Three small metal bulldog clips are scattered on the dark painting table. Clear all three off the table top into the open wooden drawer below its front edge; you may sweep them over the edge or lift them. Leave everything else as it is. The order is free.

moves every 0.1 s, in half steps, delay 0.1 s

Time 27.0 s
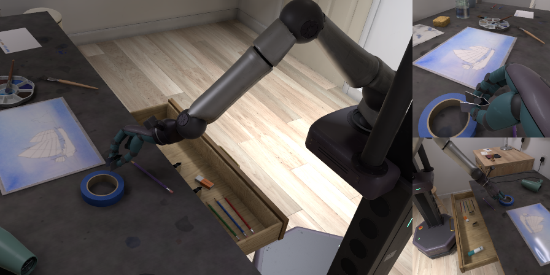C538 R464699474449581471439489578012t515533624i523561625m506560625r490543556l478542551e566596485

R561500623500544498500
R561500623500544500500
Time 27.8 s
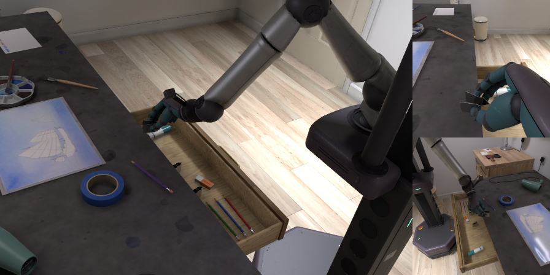C538 R483701518441581500486490598012t515533624i523561625m506560625r490543556l478542551e568591493

R531606564500542500500e445586506
R521618538500534500500e442602500
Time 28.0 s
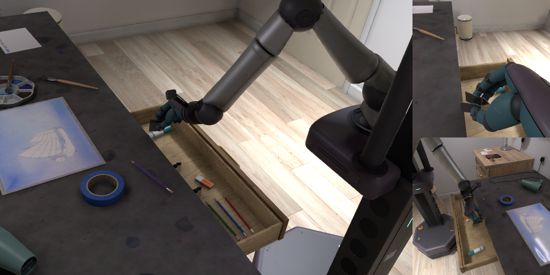C538 R487708526442581507498490599012t515533624i523561625m506560625r490543556l478542551e565595495

R513620520500526500500
R506608508
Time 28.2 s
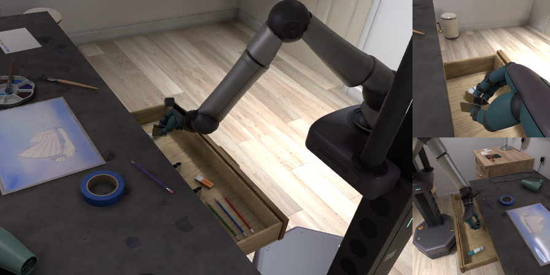C538 R489719531444581514510490599012t515533624i523561625m506560625r490543556l478542551e560604495

R504590501
R502566500502502500500
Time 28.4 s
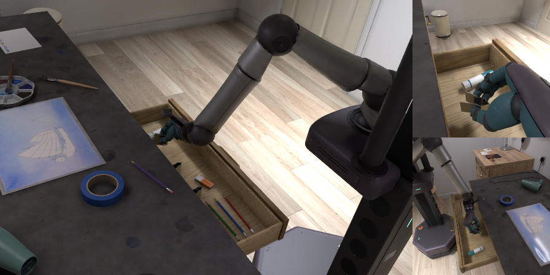C538 R490731532445582517515490598012t515533624i523561625m506560625r490543556l478542551e554616494

R502546499t500505498i500498499m500498499
R502526499t500502500i500499500m500499500
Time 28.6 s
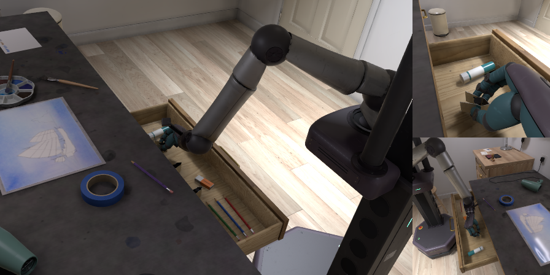C538 R490736532445582517516490598012t515533624i523561625m506560625r490543556l478542551e554619494

R502512499t500499500i500501500m500501500
Rt500497500i500503500m500503500
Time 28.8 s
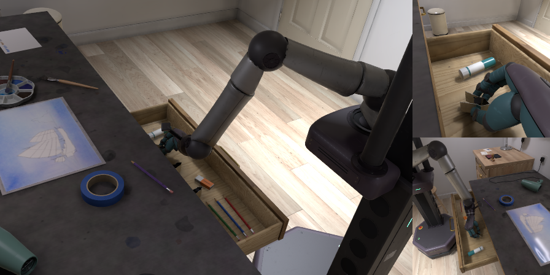C538 R490739532445581518516489598013t515533624i524561625m506560625r490543556l478542551e553622494

Rt500495500i500505500m500505500
Rt500490500i500509500m500510500r500500503l500498503
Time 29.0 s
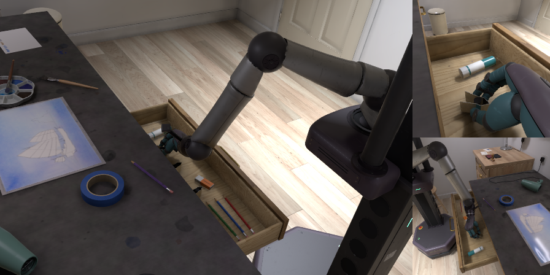C538 R490739532445581518516489598015t515532624i524562625m506561625r490543556l478542551e553622494

Rt500492500i500507500m500508500r500499503
Rt500495500r500498507l501498506
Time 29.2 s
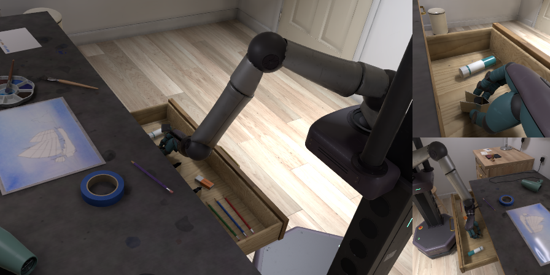C538 R490739532445581518516489598024t515528624i524566625m506566625r490543556l478542551e553622494

Rr500499504l501499503
R502494500
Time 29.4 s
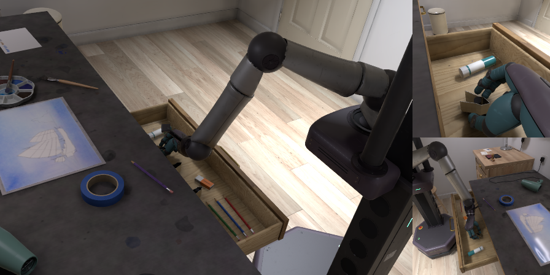C538 R490739532445581518516489598032t515523624i524570625m506571625r490541559l478540554e553622494

R502474500r500500502l500500502
R502448500l500500503
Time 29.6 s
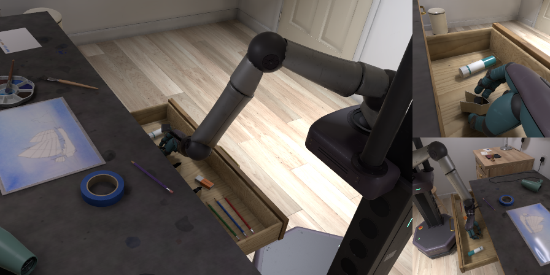C538 R490739532445581518516489598033t515522624i524571625m506571625r490541562l479540556e553622494

R502412499r500500502l500500502
R502386499t500494500i500506500m500506500r500500502l500500502e536406503
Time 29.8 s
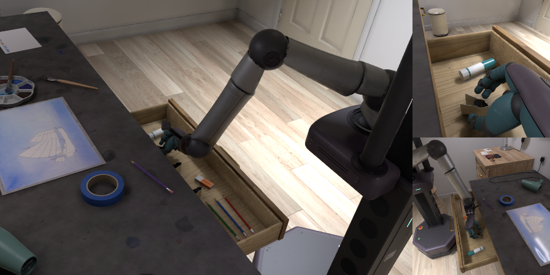C538 R490734532445581518516489598033t515522624i524571625m506571625r490541564l478539558e554616495

R502368499t500488500i500513500m500512500e546396506
R502364500e552396507
